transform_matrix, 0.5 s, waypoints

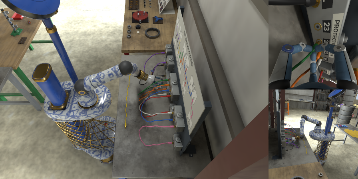R 648 209 70, 88 -16 -44, 25 -63 74, 9, tips 0 -12 133, 12 7 133, -11 7 133. Base. Camera 475 -745 1305, -4 59 -81, 100 3 -3
matrix: 0.397 0.251 0.883 0.648 0.760 -0.629 -0.162 0.209 0.515 0.735 -0.441 0.070; gripper: 0.009; thumb: 0.000 -0.012 0.133; index: 0.012 0.007 0.133; middle: -0.011 0.007 0.133
base: 0.000 0.000 0.000

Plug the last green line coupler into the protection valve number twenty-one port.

matrix: 0.397 0.252 0.883 0.648 0.760 -0.630 -0.162 0.208 0.515 0.735 -0.441 0.070; gripper: 0.011; thumb: 0.000 0.010 0.115; index: -0.015 -0.008 0.107; middle: 0.015 -0.009 0.105
